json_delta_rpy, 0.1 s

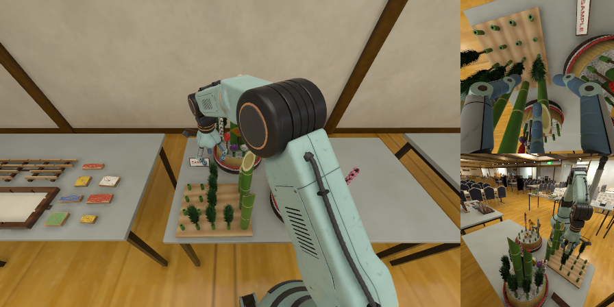R 540 198 270, -4 -4 -100, 64 -77 0, 61, tips 0 -39 147, 33 19 147, -33 19 147. Base. Camera 49 198 817, 67 -11 -73, -16 -99 0

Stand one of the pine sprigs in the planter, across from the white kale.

{"arm": {"position": {"x": 0.2, "y": 0.4, "z": -1.7}}}
